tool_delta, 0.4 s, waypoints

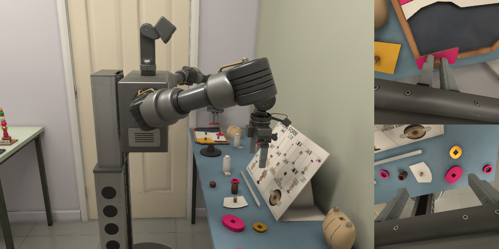R 249 391 882, 0 100 0, 5 0 -100, 110. L 205 562 1869, -1 100 0, -92 -1 40, 13. Base. Camera 627, 1 30 95, 100 -2 0

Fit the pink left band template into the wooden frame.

R499500501 L500500524500500495487 B500500500
